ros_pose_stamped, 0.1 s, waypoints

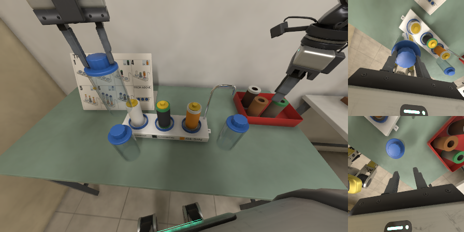R 316 -363 292, 0 0 -100, 61 -79 0, 38. L 444 105 373, 0 1 -100, 13 -99 -1, 46. Base. Head -12 48. Camera 117 -16 491, 66 -14 -74, -21 -98 0
right_pose: {position: {x: 0.3164, y: -0.3632, z: 0.2917}, orientation: {x: 0.946, y: 0.324, z: 0.000, w: 0.000}}
right_gripper: {position: 0.0380}
left_pose: {position: {x: 0.4443, y: 0.1048, z: 0.3733}, orientation: {x: -0.998, y: -0.067, z: 0.001, w: 0.003}}
left_gripper: {position: 0.0462}
base: {forward: 0.0000, left: 0.0000, turn_left: 0.000}
head: {pan: -0.210, tilt: 0.836}

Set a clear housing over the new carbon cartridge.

right_pose: {position: {x: 0.3161, y: -0.3634, z: 0.2921}, orientation: {x: 0.946, y: 0.324, z: 0.000, w: 0.000}}
left_pose: {position: {x: 0.4533, y: 0.0611, z: 0.3784}, orientation: {x: -0.968, y: -0.253, z: 0.000, w: 0.002}}
left_gripper: {position: 0.0364}
base: {forward: 0.0004, left: 0.0000, turn_left: -0.001}
head: {pan: -0.205, tilt: 0.826}
